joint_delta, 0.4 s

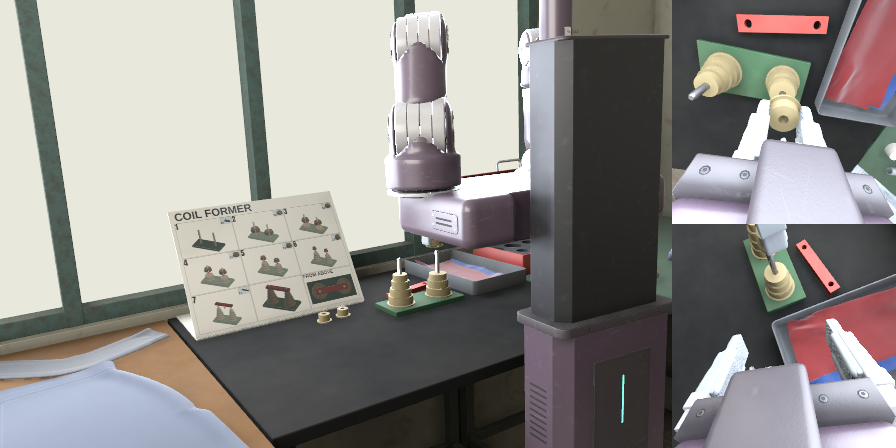R joints 26 50 6 127 -107 -42 -3, 338 -165 148, 6 68 -73, 99 -11 -2, 93. L joints -35 20 47 88 0 25 40, 357 -21 152, 0 -1 -100, 9 -100 1, 33. Torso joints 782. Base. Camera -832 747 460, 90 -39 -18, -41 -91 -7

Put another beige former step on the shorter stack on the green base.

R500500500500501500499500 L493493509513505488502490
